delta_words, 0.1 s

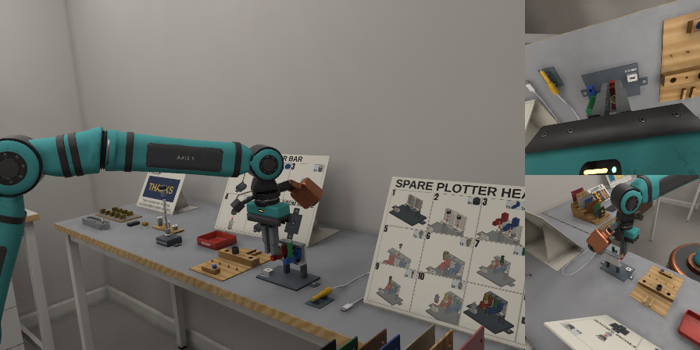R -8 398 1129, 2 100 1, -70 0 71, 11. Camera 491, -1 18 98, 100 8 0

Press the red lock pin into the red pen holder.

R down 6 near 1 close 11
